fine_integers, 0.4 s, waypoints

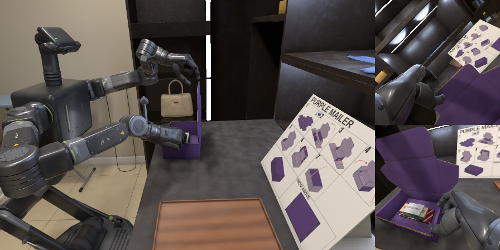R 538 -115 82, 1 71 -70, 100 -1 1, 34, tips 16 13 124, 15 80 125, 6 44 74, -10 41 66, -22 39 60. L 605 18 291, 53 0 -85, -83 22 -52, 18, tips 15 -24 125, 15 -70 125, 6 -44 75, -10 -40 66, -21 -39 60. Base. Camera 664 -920 484, -9 92 -39, 100 8 -4
53757,-11533,8180,-17669,-17549,-7438,3378,1582,1315,12419,1486,8013,12520,638,4374,7419,-979,4052,6614,-2153,3896,5986,60538,1849,29070,-16638,20835,-4819,1816,1514,-2354,12474,1515,-6987,12527,628,-4352,7450,-994,-4025,6604,-2134,-3926,5971,0,0,0

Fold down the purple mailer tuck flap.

53760,-11628,7647,-17741,-17534,-7328,3394,1128,1403,12405,1340,8091,12508,560,4373,7376,-1061,4052,6618,-2104,3914,5837,61547,1881,27407,-16606,20871,-4804,1830,1526,-2340,12476,1560,-6940,12578,620,-4341,7472,-998,-4023,6612,-2049,-3893,5925,61,1,-10
